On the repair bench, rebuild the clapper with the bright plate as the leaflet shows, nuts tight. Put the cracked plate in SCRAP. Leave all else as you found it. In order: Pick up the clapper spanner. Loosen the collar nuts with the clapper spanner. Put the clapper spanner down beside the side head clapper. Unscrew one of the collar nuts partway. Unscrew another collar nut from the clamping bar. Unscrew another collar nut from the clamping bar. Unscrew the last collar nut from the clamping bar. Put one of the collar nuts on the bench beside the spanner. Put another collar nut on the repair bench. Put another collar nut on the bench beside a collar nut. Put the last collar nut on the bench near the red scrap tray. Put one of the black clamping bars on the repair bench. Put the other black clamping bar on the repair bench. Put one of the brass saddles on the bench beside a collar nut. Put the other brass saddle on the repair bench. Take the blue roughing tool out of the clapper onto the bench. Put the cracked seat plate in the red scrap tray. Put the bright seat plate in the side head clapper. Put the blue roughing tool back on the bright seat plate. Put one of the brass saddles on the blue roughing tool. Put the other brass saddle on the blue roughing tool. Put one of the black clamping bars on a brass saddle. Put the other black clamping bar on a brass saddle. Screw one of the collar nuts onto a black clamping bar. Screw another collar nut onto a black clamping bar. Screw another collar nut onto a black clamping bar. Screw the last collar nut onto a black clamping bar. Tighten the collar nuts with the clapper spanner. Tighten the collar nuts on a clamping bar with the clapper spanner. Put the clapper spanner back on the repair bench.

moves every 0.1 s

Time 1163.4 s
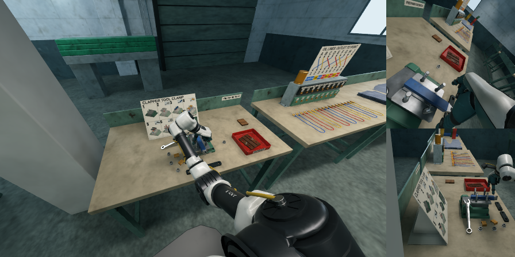C540 R516640382500600502594500533066t515491624i515600626m506544575r490540566l479539559e518619301

R491502495500485499500t500513500i500489498
R486503493500476499500t500510496i500490487
R482503492500471498500t500512489i501488483
R482500492500469498500t501512484i501490486
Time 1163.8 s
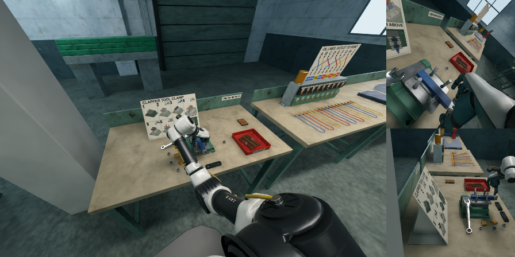C540 R511641380501600502581499558039t515508620i516580614m506544575r490540566l479539559e518623295

R482497493500469498500t501510487i500498494
R482495493500469498500t500507492i500497498
R482494493500470498500t500503497i500497499
R483494493500470498500i500499500
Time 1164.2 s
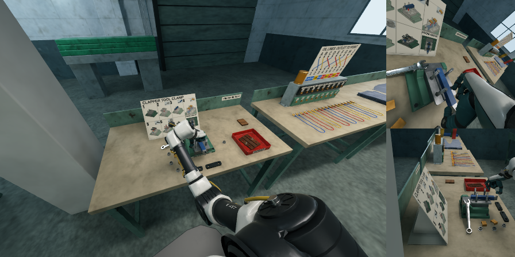C540 R504640378503600502550497586026t516518607i516575607m506544575r490540566l479539559e518627288

R482495492500469499500t500505499i500497499m500500498r500500499l500500499
R481497492499469499500t500502500i500499500m500500499r499500500l500500501
R481500492499469498500t500503499i500496499r500500499l500500499
R482504492500469498500t501499501i500500501m500500501r500500501l500500501
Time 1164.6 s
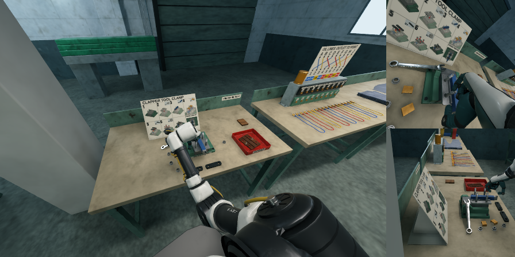C540 R497640375505600503511497599022t516521606i517573607m506544573r490540566l479539559e519629284

R482510492500469498500t500502500i500497500m500500499r500500499l500500499
R483515493500470499500t500499501i500502501m500500501r500500501l500500501
R483520493499470499500t500499500
R483525492499470499500i500502500
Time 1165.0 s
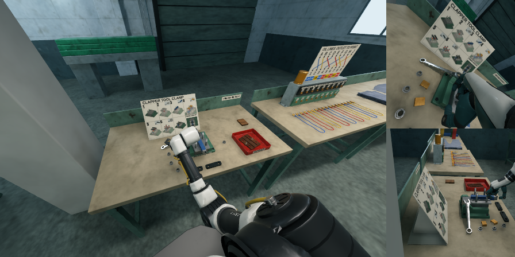C540 R490646373506600504469498595022t516521607i517573608m506544574r490540566l479539560e523631281

R483532492500470498500
R482539493500469498500
R484540493500472499500
R488532495499479500500
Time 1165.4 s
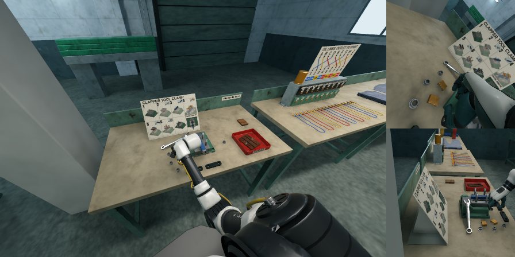C540 R484660370506600506434499575023t516521606i517573607m506544575r490540566l479539560e527632280

R493521496500488500500
R497509498500494500500
hold
hold
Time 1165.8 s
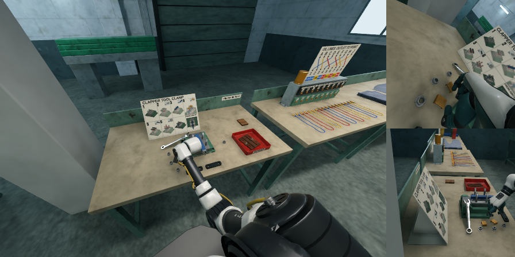C540 R482666370506600507425500567023t516521606i517573607m506544575r490540566l479539560e528632280

hold
R500503499
R500509499500501500500
R500518499
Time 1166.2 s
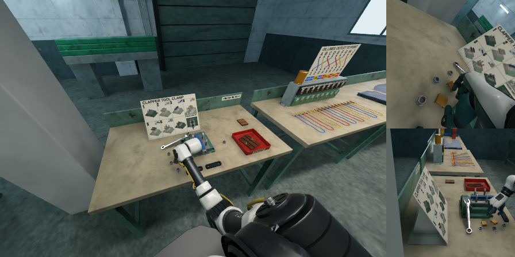C540 R482668370506600506426500567023t516521606i517573607m506544575r490540566l479539560e528632280

R500522500500501500500
R501522499
R501517499
R500511499
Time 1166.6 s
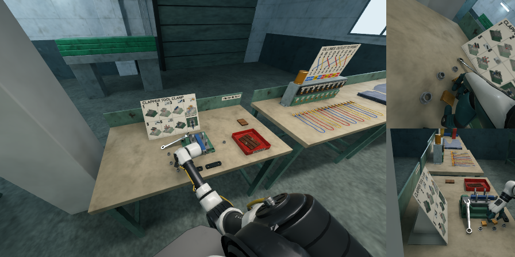C540 R482677370506600506426500568023t516521606i517573607m506544575r490540566l479539560e528633279

R499505499
hold
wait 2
Rt500505500i500495500
hold
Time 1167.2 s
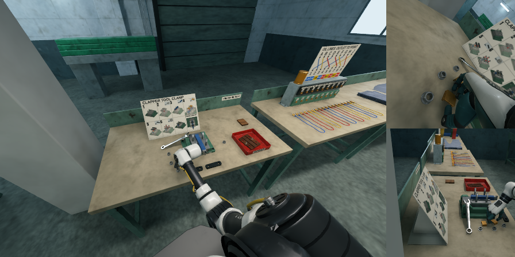C540 R482678370506600506426500568021t516521606i517572607m506544575r490540566l479539560e528633279

Rt501504500i501495500
Rt501502500i501495500
Ri501495500
Rt500502500i500495500
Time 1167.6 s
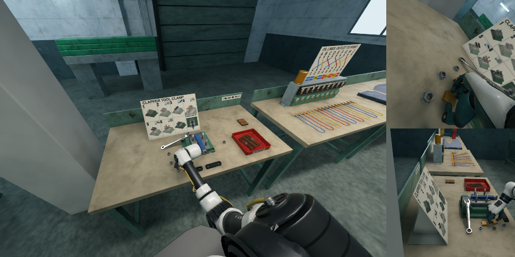C540 R482678370506600506426500568014t517526607i518566608m506544575r490540566l479539560e528633279

Rt500503500i500495500
Rt500500499i500499500
R500499499t500502499i500498499m500500499r500500498l500500499
Rt500504498i501495497m500500497r500500497l501500497
R500498499t500505498
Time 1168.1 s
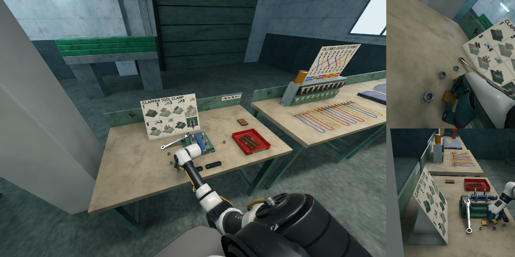C540 R482678370506600506426500568011t517527606i518564608m506544572r490540564l479539558e528633279

R500496499i501494497m500500497r500500497l501501497
R499491500m500500497r500500497l501500497
R499484500m500500497r500500497l500500498
R501472501501501500500m500500497r500500497l500500498
